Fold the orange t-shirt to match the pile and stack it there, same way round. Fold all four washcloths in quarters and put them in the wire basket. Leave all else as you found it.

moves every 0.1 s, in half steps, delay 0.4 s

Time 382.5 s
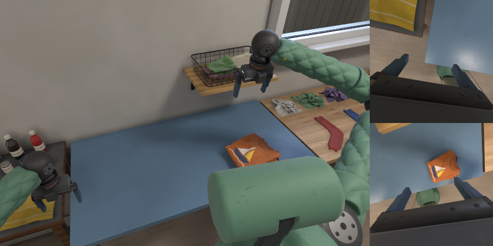C539 R564626455495598517595500530109e682621431 L390690371500600499595500532110e353647251

L501496496
hold
hold
hold
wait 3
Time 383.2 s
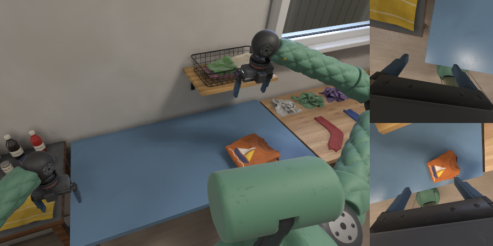C539 R564626455495598517595500530109e682621431 L390690371500600499595500532110e353647251

hold
hold
hold
hold
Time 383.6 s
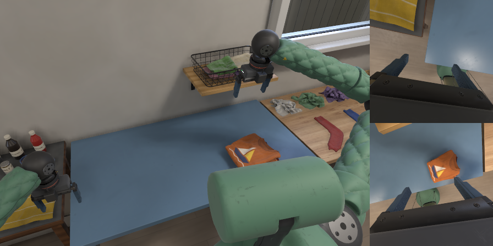C539 R564626455495598517595500530109e682621431 L390690371500600499595500532110e353647251

hold
hold
hold
hold
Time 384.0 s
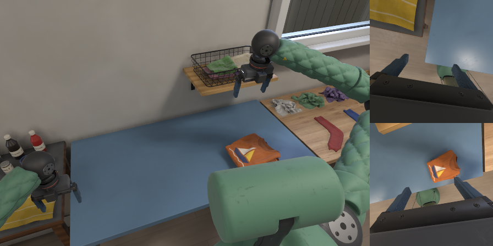C539 R564626455495598517595500530109e682621431 L390690371500600499595500532110e353647251

done
